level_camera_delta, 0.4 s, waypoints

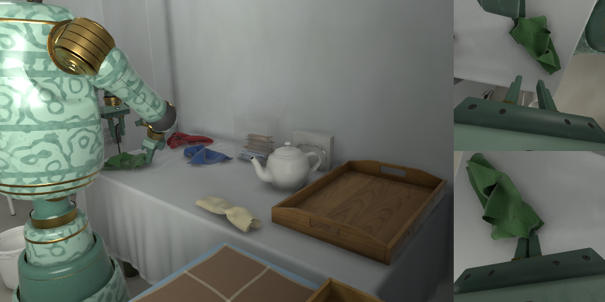R -336 477 1378, -36 90 24, 27 -15 95, 2. L -456 370 1416, 1 100 0, -69 1 -73, 31. Base. Camera 495, -1 31 95, 100 5 0

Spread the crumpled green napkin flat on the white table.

R503487494500503498501 B500500500
